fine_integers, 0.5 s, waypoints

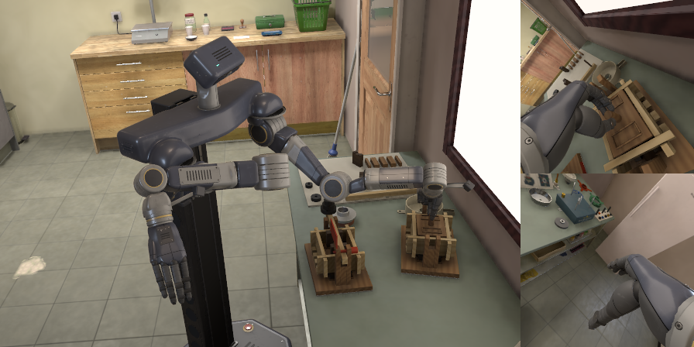R 322 -440 1150, 0 0 -100, 85 -53 0, 96, tips 15 -12 123, 21 106 124, 4 106 125, -13 107 122, -28 104 102. L 587 430 940, -1 0 -100, 38 -93 -1, 11, tips 15 -34 124, 23 -60 125, 6 -60 125, -10 -43 56, -22 -41 51. Base. Camera 1069 -1013 1908, -57 67 -48, 79 62 -7
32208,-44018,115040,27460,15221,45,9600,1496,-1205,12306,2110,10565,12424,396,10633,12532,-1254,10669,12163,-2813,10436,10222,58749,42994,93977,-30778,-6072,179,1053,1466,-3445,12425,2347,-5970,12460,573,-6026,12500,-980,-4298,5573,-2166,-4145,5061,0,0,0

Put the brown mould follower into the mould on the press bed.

32194,-43999,115051,27453,15217,53,9600,1492,-1200,12307,2112,10562,12425,393,10631,12533,-1256,10666,12164,-2815,10434,10224,58741,42921,91420,-30892,-5948,421,0,1471,-5123,11830,2295,-5365,12260,531,-5032,12006,-991,-4323,5555,-2128,-4146,5060,-1,-5,-1
